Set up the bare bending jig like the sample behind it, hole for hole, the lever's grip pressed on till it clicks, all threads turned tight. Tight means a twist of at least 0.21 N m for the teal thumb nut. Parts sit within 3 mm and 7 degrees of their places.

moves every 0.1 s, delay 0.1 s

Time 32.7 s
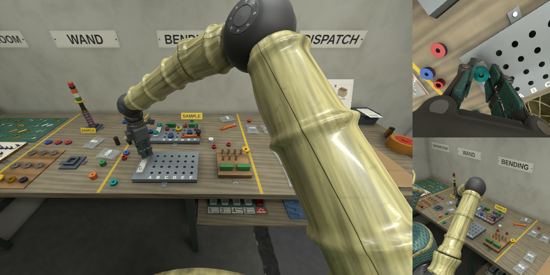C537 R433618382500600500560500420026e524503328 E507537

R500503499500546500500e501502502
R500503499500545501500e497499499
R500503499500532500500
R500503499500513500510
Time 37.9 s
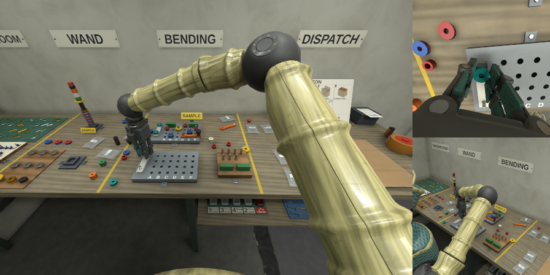C537 R433619382500600500584500446027e535515338 E507537

R500500500500551501500e485481485
R500500499500551500500e484482484
R500500499500551500500
R500500499500547500500e481482483
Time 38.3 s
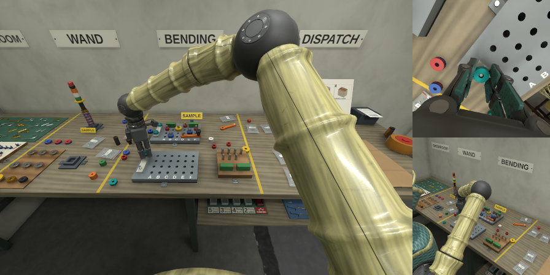C537 R433619382500600500521500402027e527506330 E507537

R500500499501529500500
R500500499500507500510
R500500499500479500509e509508508
R500500499501457500500e518516516
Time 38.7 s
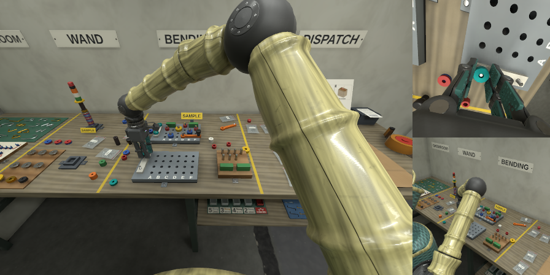C537 R433619382500600500508500400027e526505329 E507537

R500500499500448500500
R500500500500445500500e520521518
R500500500500446500500e520522518
R501500500500446500500e518522517
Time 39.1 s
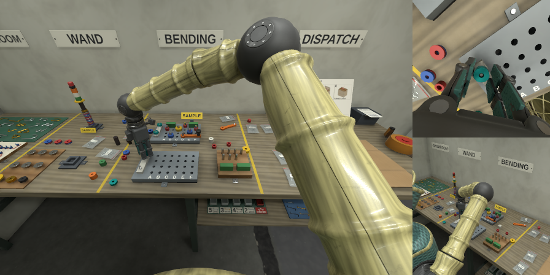C537 R433619382500600500578500437036e534513337 E507537

R500500500500447500500e516521514
R499500500501447500500e513521513
R500499500501448500500e512521512
R500499500500448499500
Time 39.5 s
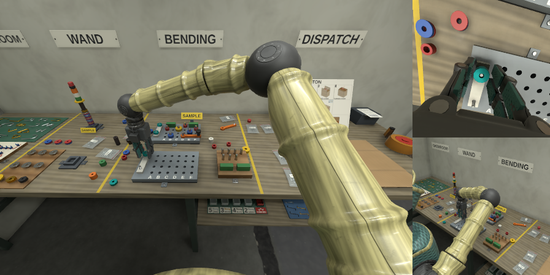C537 R433619382500600500600500503036e539520341 E507537

R500500500500448499500e509520510
R500500500500448500500
R501501500500447500500e509519509
R500500500500447500500e507519508
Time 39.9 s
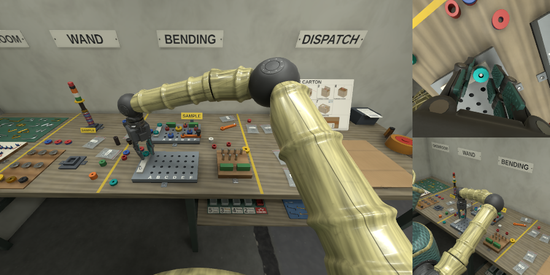C537 R433619382500600500560500580036e544531347 E507537

R499500500500448499500e506517506
R500500500501448499500e505517506
R500499500501447500500
R501500500500448500500e505515505
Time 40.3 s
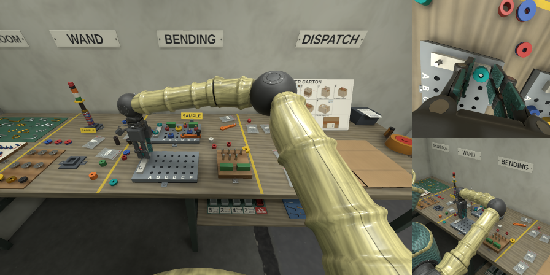C537 R433619382500600500484500599036e547538349 E507537

R500500500500449500500e504515505
R499501499500449499500e503514504
R500500499500449499500e502514504
R500500500500450500500
